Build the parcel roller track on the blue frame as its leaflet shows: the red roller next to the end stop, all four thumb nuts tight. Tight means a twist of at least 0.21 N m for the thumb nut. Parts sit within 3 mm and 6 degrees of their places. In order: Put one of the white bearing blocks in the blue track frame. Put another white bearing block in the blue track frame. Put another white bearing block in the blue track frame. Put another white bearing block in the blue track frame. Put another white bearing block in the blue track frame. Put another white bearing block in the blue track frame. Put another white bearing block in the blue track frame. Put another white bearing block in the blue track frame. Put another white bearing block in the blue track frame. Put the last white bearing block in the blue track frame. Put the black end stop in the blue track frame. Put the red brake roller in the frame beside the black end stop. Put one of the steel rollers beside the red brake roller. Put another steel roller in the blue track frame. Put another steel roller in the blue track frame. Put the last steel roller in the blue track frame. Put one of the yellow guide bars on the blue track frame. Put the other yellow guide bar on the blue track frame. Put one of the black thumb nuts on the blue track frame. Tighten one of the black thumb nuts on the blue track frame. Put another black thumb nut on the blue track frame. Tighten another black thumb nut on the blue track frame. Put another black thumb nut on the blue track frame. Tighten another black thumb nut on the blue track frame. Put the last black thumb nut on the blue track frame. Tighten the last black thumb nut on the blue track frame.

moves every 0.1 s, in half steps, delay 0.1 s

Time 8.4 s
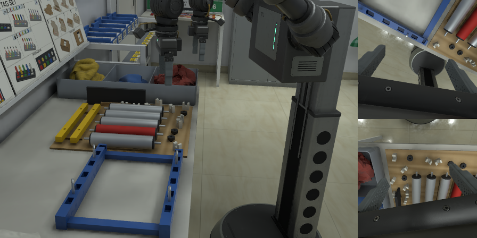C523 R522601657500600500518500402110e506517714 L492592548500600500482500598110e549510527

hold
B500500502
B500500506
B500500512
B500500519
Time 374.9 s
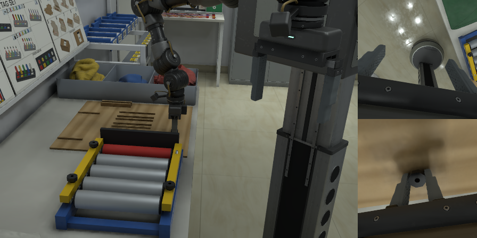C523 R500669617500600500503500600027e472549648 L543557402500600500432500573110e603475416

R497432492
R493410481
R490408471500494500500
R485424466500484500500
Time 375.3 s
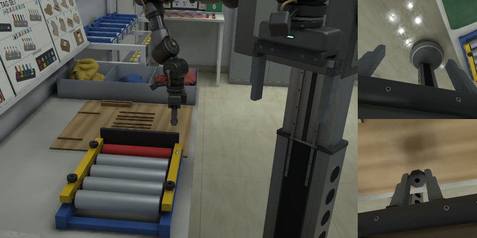C523 R499653614500600500502500600027e474537653 L543557402500600500432500573110e603475416

R483446464500474500500
R483462464500466498500
R485474464500462498500
R485480464500460500500
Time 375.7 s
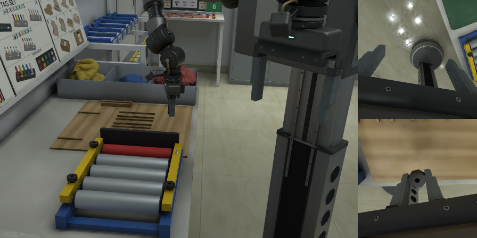C523 R496645608500600500484500599027e474534653 L543557402500600500432500573110e603475416

R482484462500460500500
R482486458500460500500
R481490454500460500500
R481494452500460500500
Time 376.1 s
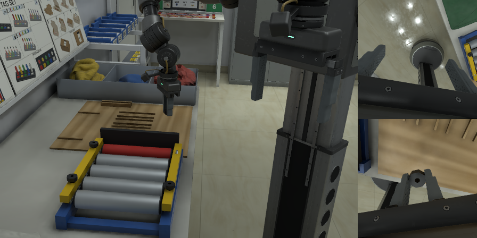C523 R493641600500600500458500591027e470537650 L543557402500600500432500573110e603475416

R479496451500460500500
R482496448500460502500
R486496445500460502500e463526439
R492496443500460500500e465528436
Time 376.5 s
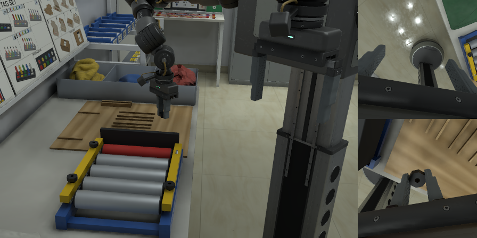C523 R489641590500600500435500576027e465543642 L543557402500600500432500573110e603475416

R494496442502460500500e464528432
R500498441502460500500
R503496439500460500500
R508496440500460500500e468516418
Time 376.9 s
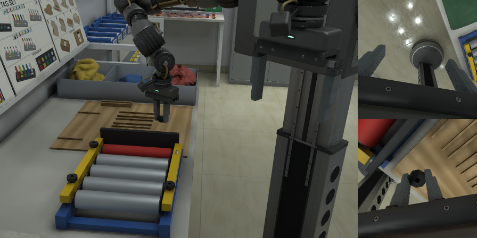C523 R488640578500600500416500555027e458549628 L543557402500600500432500573110e603475416

R510496446500460500500e470506417
R510498454500460500500e473498425
R509498464500462500500e481494436
R509498466500460500500e481490438
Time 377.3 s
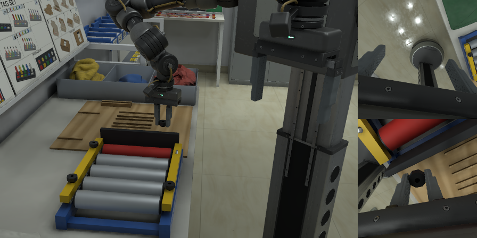C523 R490639568500600500405500530027e452551613 L543557402500600500432500573110e603475416

R511496466500460500500e482488434
R511498466500460500500e484488434
R513498464500460500500e487490435
R513498464500460500500
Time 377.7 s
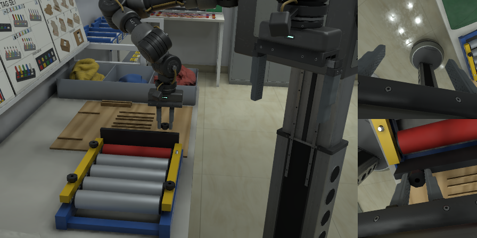C523 R492639562500600500400500503027e449549600 L543557402500600500432500573110e603475416

R515496464500460500500e495498438
R517496463500460500500e494492432
R517496461500460500500e498490428
R517498461500460500500e501492433
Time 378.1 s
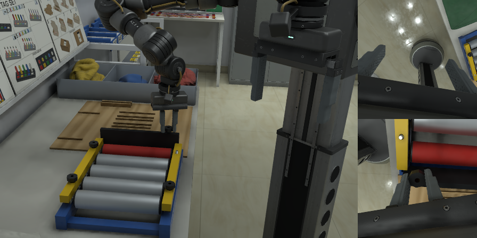C523 R495638554500600500403500475027e448548587 L543557402500600500432500573110e603475416

R519498461500460500500
R521496461500460500500
R521496463500462500500
R521498463500462500500e508488432
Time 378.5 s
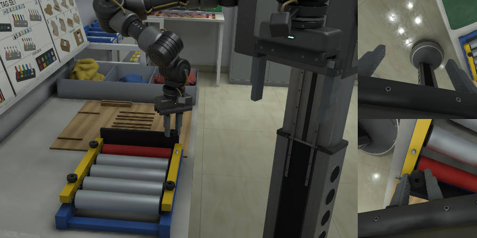C523 R499638546500600500415500447027e449547572 L543557402500600500432500573110e603475416

R518498469500468500500e508482440
R513498476500476500500e506486457
R510498486500486498500e507496479
R505500493
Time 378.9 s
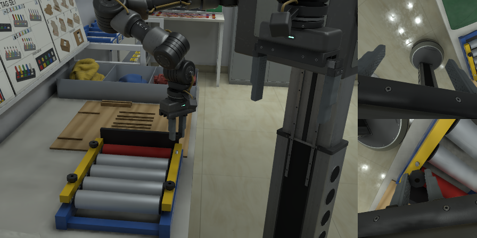C523 R502638541500600500425500434027e450545563 L543557402500600500432500573110e603475416

hold
R500500500500500500500
hold
hold
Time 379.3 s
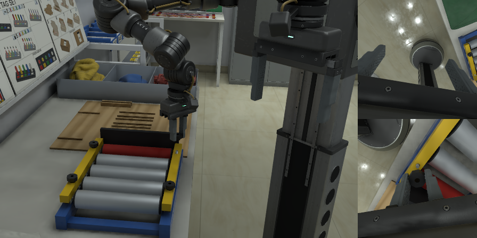C523 R502638540500600500426500433027e450545562 L543557402500600500432500573110e603475416

R500498500
R500502500
R498522502
R498542502
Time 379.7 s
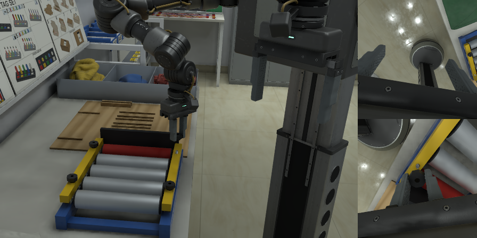C523 R502638540500600500426500433027e450545562 L543557402500600500432500573110e603475416

R498548502
R498538500
R500526502
R502518502
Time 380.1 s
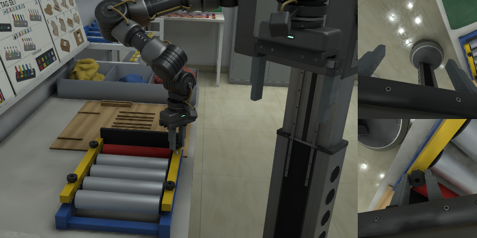C523 R502647541500600500426500433027e451552565 L543557402500600500432500573110e603475416

R502514500
R500514500500506500500
R500510500500544500500
R500508500500588500500
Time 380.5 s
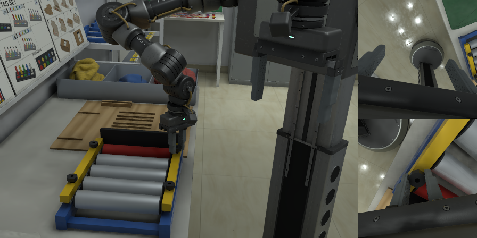C523 R502649541500600500420500440027e452554566 L543557402500600500432500573110e603475416

R500508500500614500500e502508502
R500508500500620500500e502506500
R500508500500620500500
R500508500500622500500
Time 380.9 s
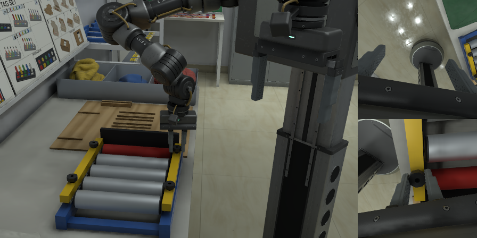C523 R502649541500600500400500504027e452554566 L543557402500600500432500573110e603475416

R500508500500622500500
R500508500500620500500
R500508500500622500500e502506502
R500506500500622500500e502504500
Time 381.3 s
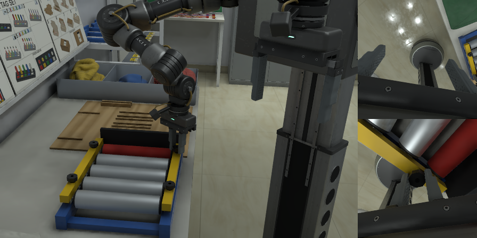C523 R502649541500600500434500575027e452556567 L543557402500600500432500573110e603475416

R500506500500622500500
R500506500500622500500
R500506500500620500500
R500506500500620500500e501506504
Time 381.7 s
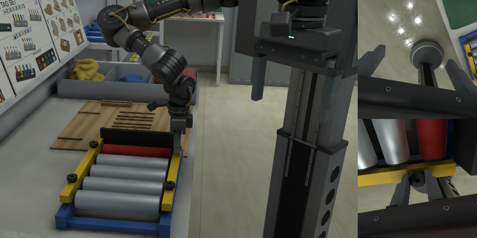C523 R502649541500600500510500599027e452557568 L543557402500600500432500573110e603475416

R500506500500622500500
R500506500500620500500
R500506500500620500500
R500506500500622500500e499506504
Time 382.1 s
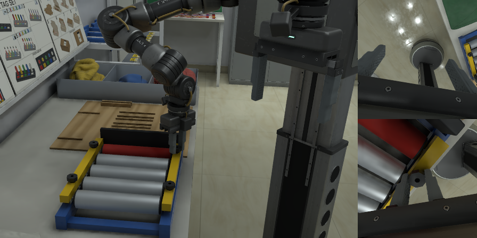C523 R502649541500600500585500552027e453558569 L543557402500600500432500573110e603475416

R500506500500620500500
R500506500500612500500
R500506500500576500500
hold
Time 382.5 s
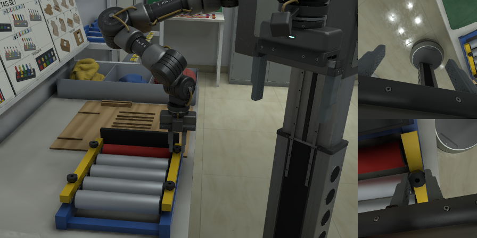C523 R502649541500600500599500488027e453558569 L543557402500600500432500573110e603475416

R500506500500508500500
hold
hold
R500506500500500500510
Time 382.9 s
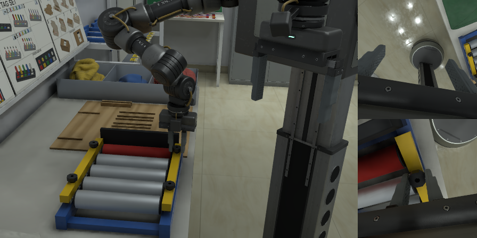C523 R502649541500600500598500481027e453559569 L543557402500600500432500573110e603475416

hold
hold
hold
R500500502500478500500
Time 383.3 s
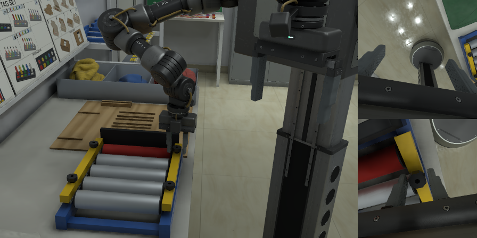C523 R502650541500600500598500481037e453559569 L543557402500600500432500573110e603475416

R500500502500436500500e498494498
R500500502500400500500
R500498500500386500500
R500498498500386500500
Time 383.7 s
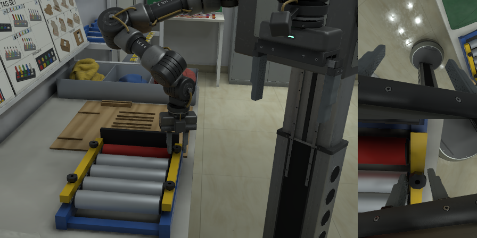C523 R502650541500600500596500527037e453558569 L543557402500600500432500573110e603475416

R500500498500386500500e497494496
R500500500500386500500
R500500500500386500500
R500500502500384500500e498494498
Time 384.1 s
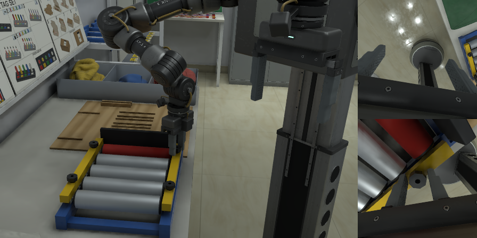C523 R502650541500600500550500587037e453558568 L543557402500600500432500573110e603475416

R500500500500382500500
R500500500500382500500
R500500500500384500500
R500500500500386500500e497494496
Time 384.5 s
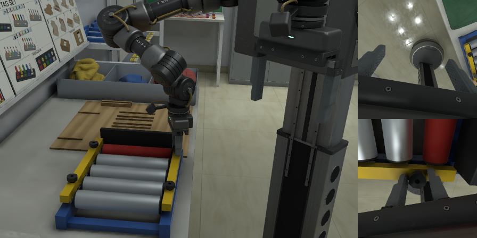C523 R502650541500600500463500593037e452557568 L543557402500600500432500573110e603475416

R500500500500386500500
R500500500500384500500
R502500502500386500500
R500500502500386500500e499494496
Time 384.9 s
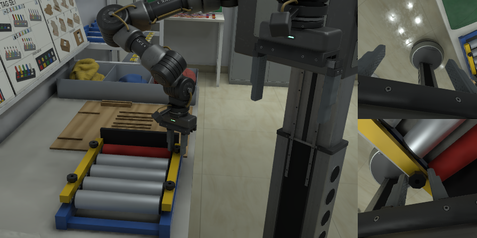C523 R502650541500600500409500541037e452556567 L543557402500600500432500573110e603475416

R500500500500384500500
R500500498500384500500
R502500500500386500500
R500500500500386500500e497494496
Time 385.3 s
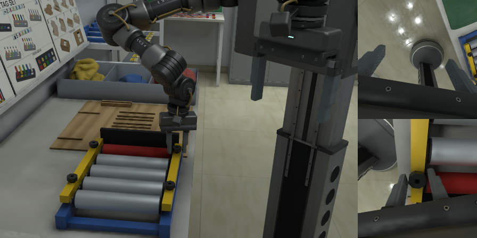C523 R502650541500600500404500473037e452555566 L543557402500600500432500573110e603475416

R500500500500386500500
R500500500500384500500
R500498502500384500500
R500500502500384500500e499492496
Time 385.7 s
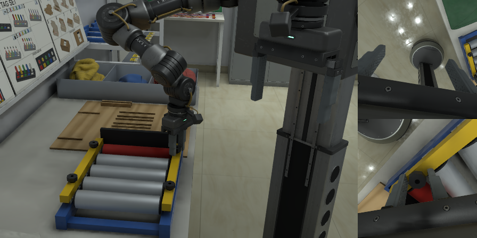C523 R502650541500600500460500408037e452555566 L543557402500600500432500573110e603475416

R500500500500386500500
R500500498500386500500
R500500500502386500500
R500500500502408500500
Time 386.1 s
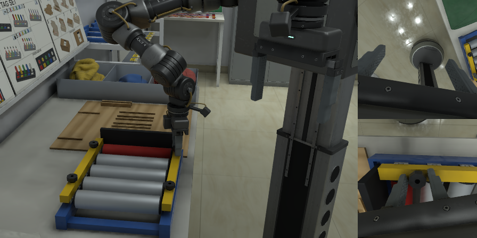C523 R502650541500600500537500407037e452553565 L543557402500600500432500573110e603475416

R500500500500450500500
hold
hold
hold
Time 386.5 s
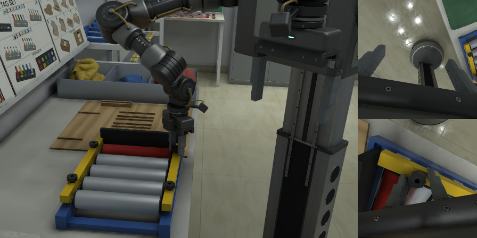C523 R502650541500600500556500417037e452553565 L543557402500600500432500573110e603475416

R500500502500502500463
hold
hold
hold
hold
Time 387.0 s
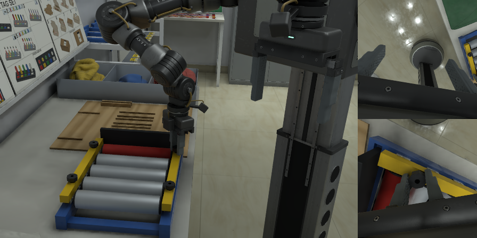C523 R502650541500600500555500417027e452553565 L543557402500600500432500573110e603475416

hold
R500500500500522500500
R500500500500564500500
R500500500500600500500e500500498
R500500500500614500500
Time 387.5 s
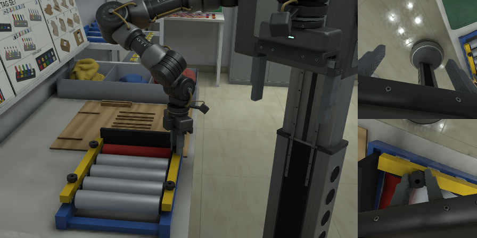C523 R502650541500600500540500408027e452554565 L543557402500600500432500573110e603475416

R500500500500614500500
R500500500500616500500
R500500500500614500500
R500500500500616500500e500500500
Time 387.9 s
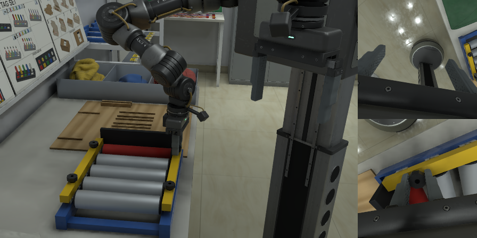C523 R502650541500600500465500407027e452554565 L543557402500600500432500573110e603475416

R500500500500616500500
R500500500500616500500
R500498500500614500500
R500498500500614500500
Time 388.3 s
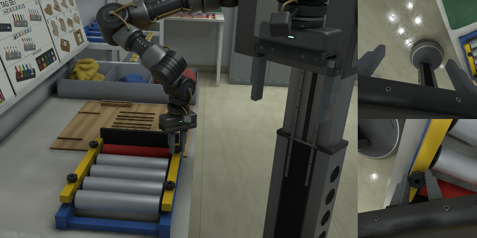C523 R502650541500600500409500459027e452555566 L543557402500600500432500573110e603475416

R500498500500614500500e499502504
R500498500500616500500
R500498500500616500500e498498502
R500498500500616500500
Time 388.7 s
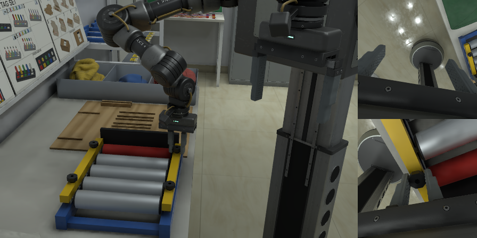C523 R502650541500600500407500536027e452556567 L543557402500600500432500573110e603475416

R500498500500616500500
R500498500500614500500
R500498500500616500500e500500502
R500498500500614500500
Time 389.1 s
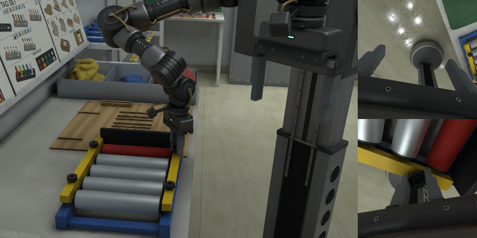C523 R502650541500600500459500591027e452557568 L543557402500600500432500573110e603475416

R500498500500616500500
R500498500500616500500
R500498500500616500500e502502500
R500498500500616500500
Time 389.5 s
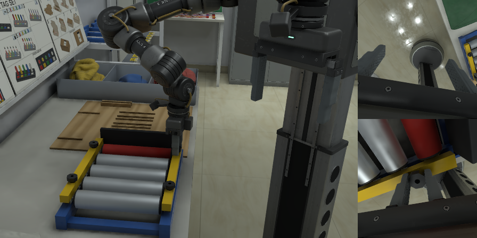C523 R502650541500600500536500593027e453558569 L543557402500600500432500573110e603475416

R500498500500614500500
R500498500500614500500
R500498500500614500500e500500500
R500498500500616500500
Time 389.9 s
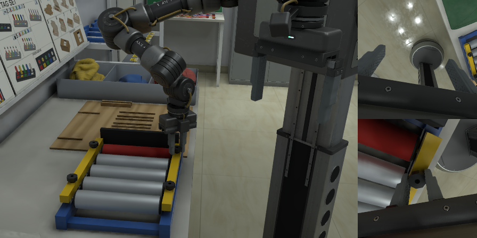C523 R502650541500600500591500541027e453559570 L543557402500600500432500573110e603475416

R500498500500592500500
R500498500500552500500
hold
hold
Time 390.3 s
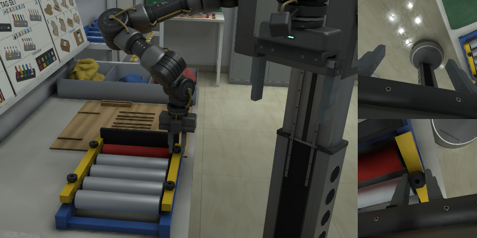C523 R502650541500600500598500481027e453559570 L543557402500600500432500573110e603475416

hold
R500498502500500500510
hold
hold
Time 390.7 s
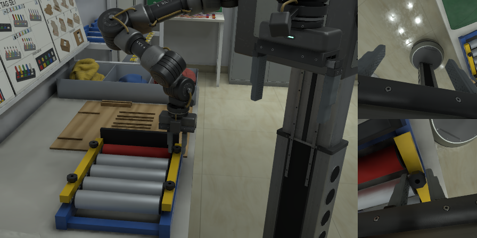C523 R502650541500600500598500480037e453559570 L543557402500600500432500573110e603475416

hold
R500500500500476500500
R500500500500434500500
R500500500500400500500e499492492
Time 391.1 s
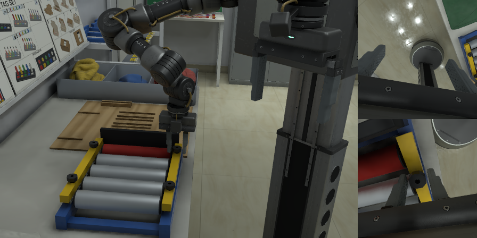C523 R502650541500600500600500498037e453559570 L543557402500600500432500573110e603475416

R500500500500386500500
R500498500500384500500
R502498500500384500500
R500500500500386500500
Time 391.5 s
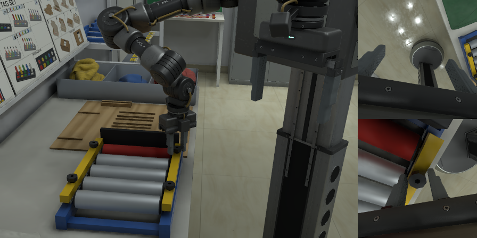C523 R502650541500600500579500562037e452558569 L543557402500600500432500573110e603475416

R500500500500384500500e501494494
R500500500500386500500
R500500500500384500500
R500500500500384500500
